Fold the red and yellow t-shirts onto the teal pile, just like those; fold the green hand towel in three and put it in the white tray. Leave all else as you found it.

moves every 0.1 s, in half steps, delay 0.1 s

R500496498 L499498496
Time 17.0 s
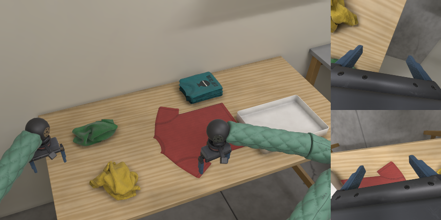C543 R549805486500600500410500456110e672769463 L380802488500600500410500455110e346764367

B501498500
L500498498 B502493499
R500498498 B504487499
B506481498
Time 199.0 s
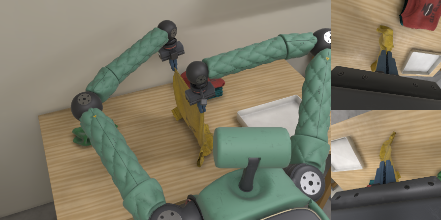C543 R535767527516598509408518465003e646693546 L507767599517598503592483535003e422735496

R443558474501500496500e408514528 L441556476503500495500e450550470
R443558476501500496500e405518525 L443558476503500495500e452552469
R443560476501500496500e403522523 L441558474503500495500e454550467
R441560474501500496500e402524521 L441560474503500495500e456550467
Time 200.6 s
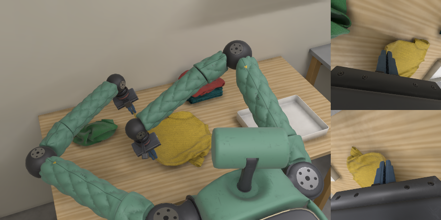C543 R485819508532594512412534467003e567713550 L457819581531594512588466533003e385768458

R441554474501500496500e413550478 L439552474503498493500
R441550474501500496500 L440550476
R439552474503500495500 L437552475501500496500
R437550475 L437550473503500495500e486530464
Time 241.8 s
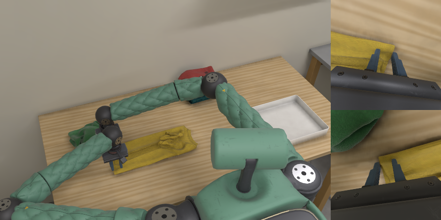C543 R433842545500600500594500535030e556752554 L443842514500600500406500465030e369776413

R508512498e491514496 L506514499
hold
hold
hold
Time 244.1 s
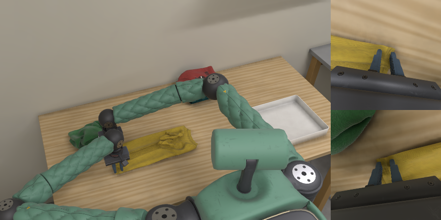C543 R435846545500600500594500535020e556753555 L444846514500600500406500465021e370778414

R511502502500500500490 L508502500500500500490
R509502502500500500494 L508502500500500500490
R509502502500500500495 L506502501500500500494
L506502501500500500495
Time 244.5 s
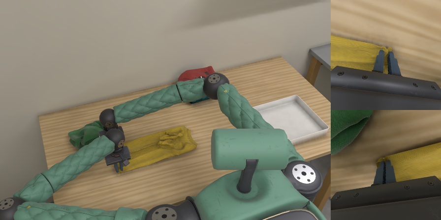C543 R436846546500600500594500535003e558753555 L446846515500600501407500464004e370778415

R509502502 L506502501
L506502501
hold
hold
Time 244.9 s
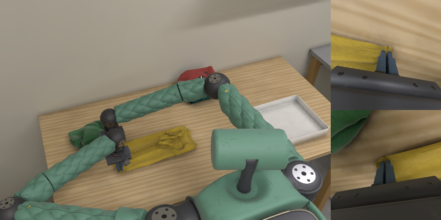C543 R437846546500600500594500535003e558753556 L446846515500600501407500464003e370778416

hold
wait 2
R504486501500500502500 L506486499498500502500
R507470503499500504500 L506470499
R509456502499500504500 L509456502499500504500
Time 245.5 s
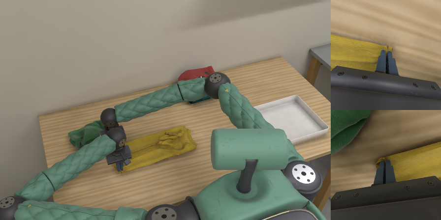C543 R437844547498600499594502535003e560752556 L447843515499600500407499464003e370777417

R510448500497500505500e511486504 L511448502497500507500
R513442501497500507500e515480505 L515444503497500507500
R518442506497500507500 L517442504497500507500
R524442507497500507500 L524442507497500507500
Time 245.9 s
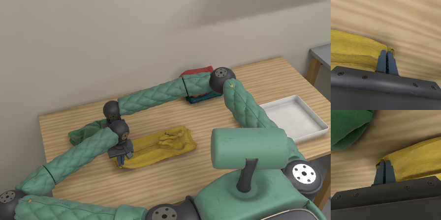C543 R440833547494600498593506535003e566746558 L449833516494600498407494464003e371774422

R529438512498500509500 L529440510497500507500e513480548
R536440513498500509500 L536440513496500509500e515474558
R542440513495500507500 L542438515496500509500
R551440516495500507500e559490516 L551440518496500509500
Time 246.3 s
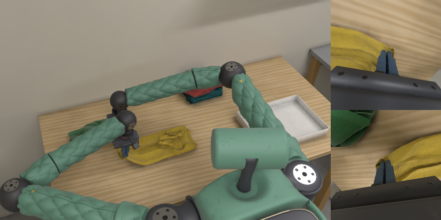C543 R446821550488599496593512535003e578742562 L456820519488599496407488465003e374768433

R555442519496500509500e563486515 L556444521498500509500
R560446524498500509500 L562448523496502509500
R567454524496500509500e533506511 L567452524496500509500e539448586
R572460527496500509500e581506515 L572460527496500509500e548420588
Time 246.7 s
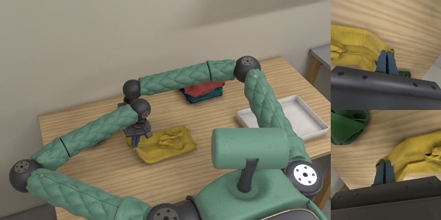C543 R459810555483598493592519535003e594737564 L468810524482598493408481465003e380760450

R578464528496500511500e591510515 L576464528496500511500e554412588
R582472529496500511500e592516510 L582472529496500511500e563416593
R582482527496500509500e588522507 L582482529498500509500e566438586
R583490531496500509500e591526505 L583490531498500509500e575444588
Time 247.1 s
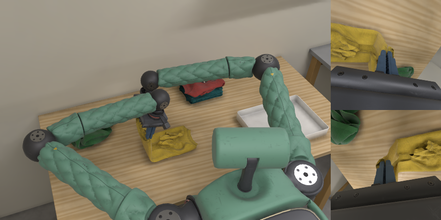C543 R476804561475596491590527534003e615738566 L485804530474596491410473466003e393741468

R581498531496500509500e589532503 L581500531496500509500e580448585
R578508530496500509500e586536500 L580508530496500509500e582468584
R578516530496500509500e587542497 L580516528496500509500
R573524527496500509500e579544495 L573524527498500509500
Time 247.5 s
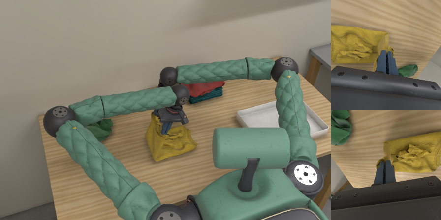C543 R492806568468594488588534533003e636743566 L502806537468594488412465467003e410733486

R567530524496500509500e572544492 L567532524498500509500e579498569
R560540522496500509500e564546492 L562538521498500509500e583482562
R553538519498500509500 L553538519498500509500e576492555
R530524508 L531524510
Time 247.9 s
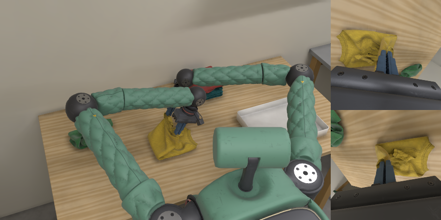C543 R506814573461591485585541532003e651751563 L516814542461591485415458468003e427730498

R508506500 L508506500
hold
hold
hold
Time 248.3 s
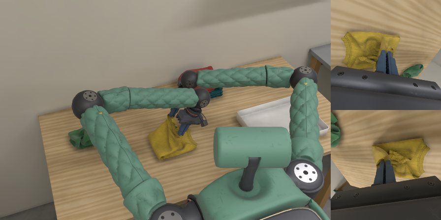C543 R507815573461591485585541532003e653752563 L516815542461591486415459468003e428730499

hold
R500498500
hold
hold
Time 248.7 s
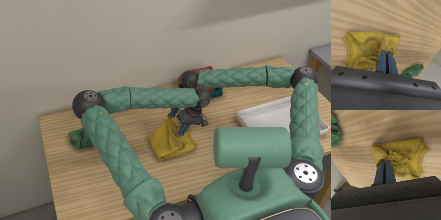C543 R507815574461591485585541532003e653752563 L517815543461591486415458468003e428731500

hold
hold
hold
R509506502498500502500 L508506500498500502500
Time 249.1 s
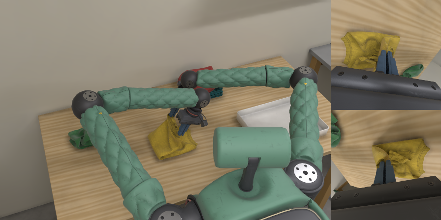C543 R507815574461591485585541532003e653752563 L517815543461591486415458468003e428731499

R515516505499500504500 L517516504499500504500
R526530509497500507500 L526530509497502507500
R529538510498500509500 L531540512497502507500
R529546510498500509500 L531546510497500507500
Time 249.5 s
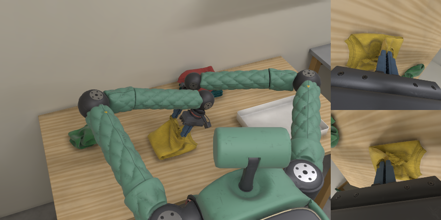C543 R512821576457589484583546531003e659758561 L522822545457589484417454469003e436734505

R526548507498500509500e523540493 L524548509497500507500
R522550505497500507500 L520550506498500509500
R517550504497500507500 L517550504498500509500e545532529
R511548504497500507500 L513546503497500507500
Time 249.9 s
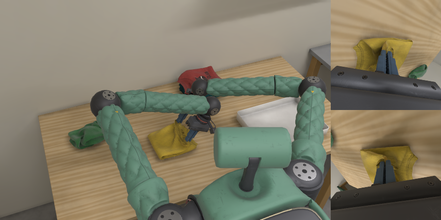C543 R517834578452586482580552530003e665765559 L527834547451585482420448470003e444740511

R509542502497500507500 L509540502499500504500
R504532499 L504528499499500504500
R502522498498502502500 L502520498
R499508496500500502500 L500508498
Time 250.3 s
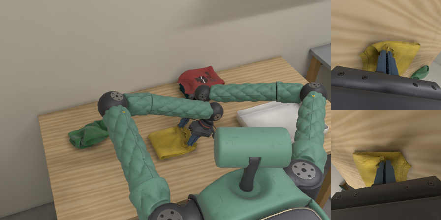C543 R519841578449584481579555529003e667771558 L528840547449584481422445471003e449744514

hold
hold
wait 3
R497498497 L497498497
R495498495
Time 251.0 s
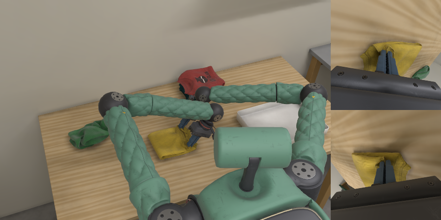C543 R518841578449584481578555530003e667771558 L528841547449584481421446471003e448745514

L497496497
hold
R500496498
hold
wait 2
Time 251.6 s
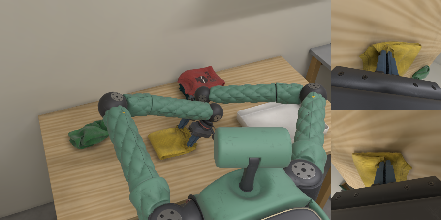C543 R518841578449584481578555530003e667771558 L528840547449584481421446471003e448745513

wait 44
R500496498500500500525 L500498498500500500525
L500496498
hold
R497496497
R499494496
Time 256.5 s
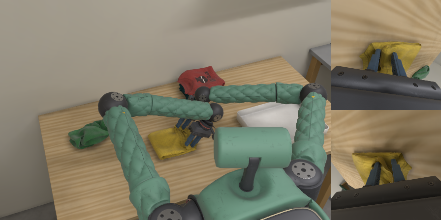C543 R518841578449584481578555530028e667771558 L528840547449584481421445471028e448745514

R502494498 L502494498
R506492501e498502500 L504492499
R509492502 L511492502
R513492503 L515492503
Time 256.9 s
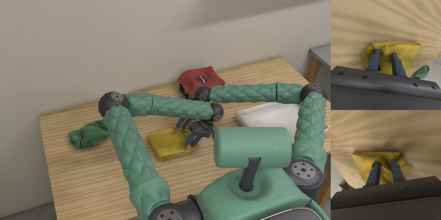C543 R519840579449584481578555530028e668770558 L529839548449584481421445471028e449744514

R519494504 L519494504
R522490505 L520492506
R522488505 L522490507
R517480504501500496500 L520482506502500498500
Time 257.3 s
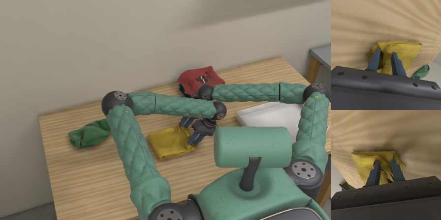C543 R523839580449584481578555530028e672770556 L533838549449584481421445471028e453744516

R511470504504500489500e489474506 L519472504504500491500
R496454501506500482500 L508458500507500484500
R480440492509500477500 L488444492509500477500e445482473
R475442489509500477500 L479444488509500477500e438482469
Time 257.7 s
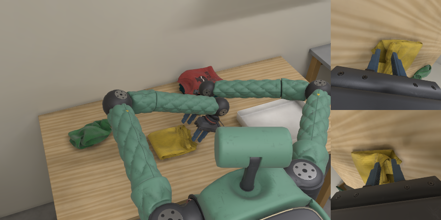C543 R524832581456588483583547531028e667761559 L536832550456588484417453469028e447741512

R486466493 L486468491e466496483
L497490497e496506499
hold
hold
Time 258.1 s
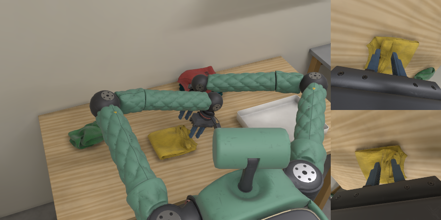C543 R522826580463592486586539532028e664757560 L534826549463592487414461468028e443739510

hold
hold
R494496493 L495496495
R494496493 L495498495
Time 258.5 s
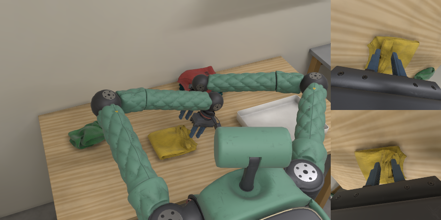C543 R522826580463592486586539533028e664757560 L533826549463592486414460468028e442739510

L497498497
hold
hold
R495496497502500498516 L495494495501500496516
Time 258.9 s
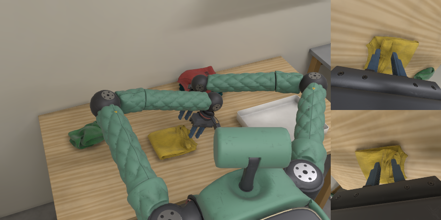C543 R521826580463592486586539533028e664757560 L533827549463592486414460468028e442739510

R473486488505500487500 L473484488505498487500
R446478477509500476500 L446476477509498476500
R424480470512500471500e378456531 L426482469512500469500
R421492468514500468500e364454526 L423494468511500467500
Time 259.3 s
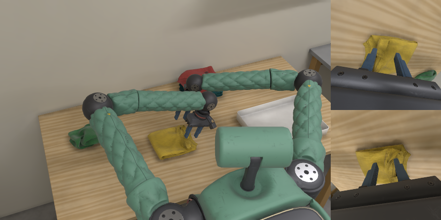C543 R512824576477597491591525534044e648750564 L523824545477597491409476466044e424740499

R423500468513500466500e353458520 L425500467511500467500
R426502469513500466500 L426502469514500468500
R426502469513500466500 L428504469514500468500e390548391
R428506471512500469500 L430506468512500469500e402548388
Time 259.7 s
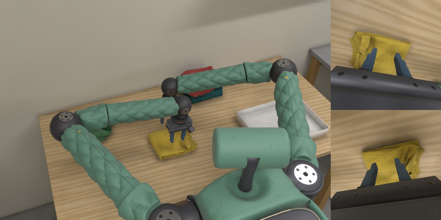C543 R498824571498600499594502535044e619741567 L509824540498600499406498465044e399748478

R435516473509500476500 L436518471509500474500e423546402
R449528481507500484500 L448530479506500482500
R467528489504500491500 L466528487504500491500
R482524492503500493500 L482524492503500495500
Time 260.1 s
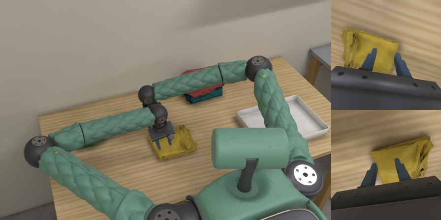C543 R484829566515599505592484535044e598740566 L496829534515599506408516465044e386756460

R493512495 L495510497
L499502496
R502496500
hold
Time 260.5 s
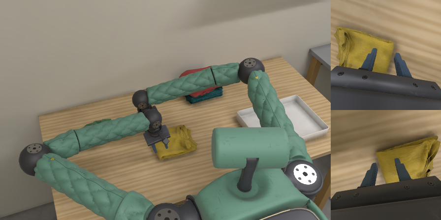C543 R482832566517598506592482535044e595741565 L494832534517598507408518465044e385757458

hold
hold
R504496499 L504498501
R509496502 L507498503
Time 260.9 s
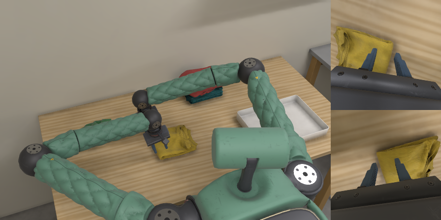C543 R482832566517598506592482535044e595741565 L494832534517598506408518465044e385757458

R509498504 L509498502
R507498503 L508496500
R504498499
hold
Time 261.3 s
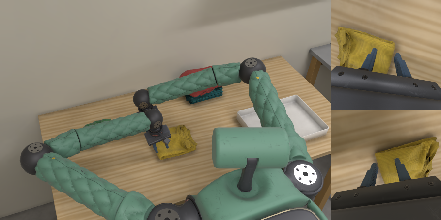C543 R483832566517598506592482535044e596741566 L495832534516598506408518465044e385757459

L502498500
R502498498 L502500500
R502506498 L502506500
R502514498 L502516498
R502526498e486524501 L502528498
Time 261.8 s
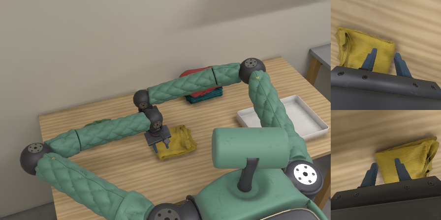C543 R483833566517598506592482535044e596743566 L495833534516598506408518465044e385758459

R502534498e486526501 L500534498
R499540496e486530501 L500540498
R501538496502500502500 L500538498
R502528498 L502528500500500500500
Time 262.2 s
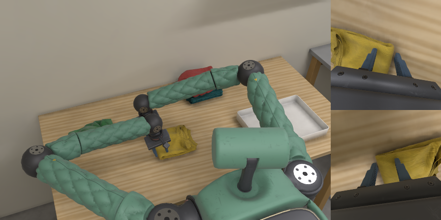C543 R483841566517598506592482535044e594746566 L495841534517598506408518465044e385763459

R502514498 L502516498
R502504498 L503506497
R502500498
L502498500
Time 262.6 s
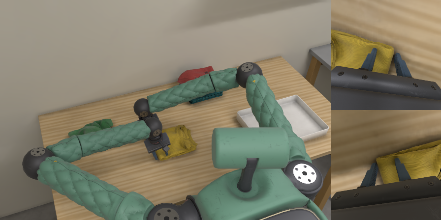C543 R483844566516598507592482535044e594748566 L495845534517598506408518465044e385764459

hold
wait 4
R504500499 L504500499
R504502499 L504502499
R504504499 L504502499
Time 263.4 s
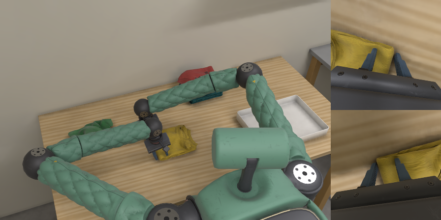C543 R483845566516598507592482535044e594748566 L495845534517598506408518465044e386765459

R502504500 L502502500
R502504500 L502502500
hold
R504502499
L504502499
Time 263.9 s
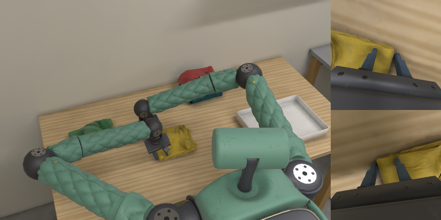C543 R483846566516598507592483535044e594749566 L495845534517598506408518465044e386765460

R504504499
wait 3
R504504499500500500460 L504502499500500500460
R504502499500500500460 L504502499500500500460
R506502501500500500460 L506502499500500500490
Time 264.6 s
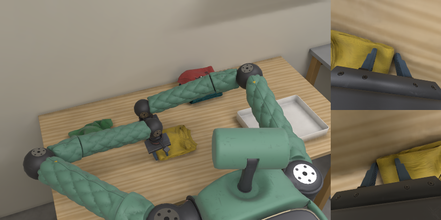C543 R483846566516599507592483535044e594749566 L495846534516598506408518465027e386765460

R506502501500500500490 L504502499498500500492
R506502501500500500493 L504504499498500500493
R506504501 L506502501500500500490
R508502500500500500491 L506502501500500500490
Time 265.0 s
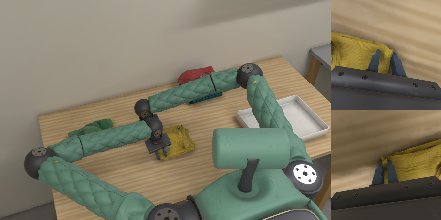C543 R483846566516598507592483535024e594749566 L496845535517598506408518465013e386765460

R508500500500500500490 L506502501500500502495
R506504501500500500495 L506502501500500502492
R506502501500500500493 L508502500500500500492
R508502500500500500493 L506502499498500500495
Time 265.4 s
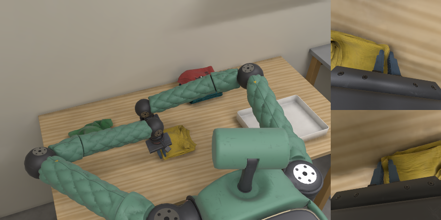C543 R484846566517598507592482535008e595749566 L496845535517598506408518465011e386765461

R508502500 L506502501498500500495
L506502501
R506502501
hold
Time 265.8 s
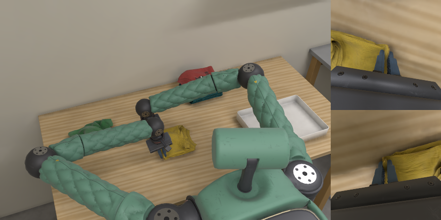C543 R485846566516598506592482535008e596749567 L497845535517598506408518465009e387765462

hold
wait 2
R504488499 L506490499502500500500
R506474501 L508474500
R508456500502502498500 L508458500502500500500
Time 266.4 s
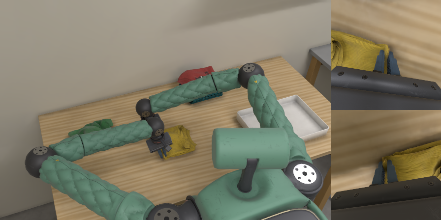C543 R485844567517598506592482535008e597748567 L497844535517598506408518465008e387765461

R511444502 L513444501502500498500
R513436501502500498500e501468496 L515436501501500496500e501476506
R519434504 L517434504
R524432507502500498500 L524434507
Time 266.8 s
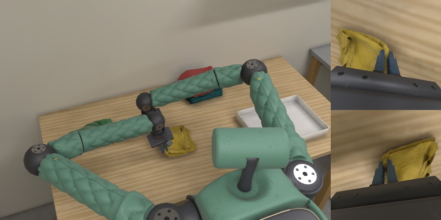C543 R487833567518598507592480534008e599740566 L499833536519598507408520465008e387759462

R531436512 L531436510
R534438513 L536440513
R540440514e533476499 L540440514e525474531
R542442513e534476497 L544442513e527472537
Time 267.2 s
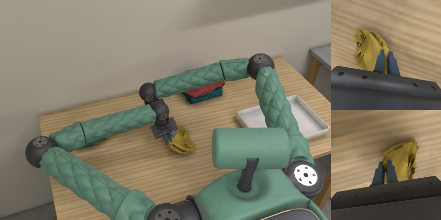C543 R494820570519598508592480534008e607733565 L505820538519598507409520465008e391752467

R544440513e538478498 L544440515e530474536
R546446512498500502500e545488498 L546446514500500502500
R548448514497500505500e549490498 L546448514501500504500
R549450516497500505500 L551450516502500508500
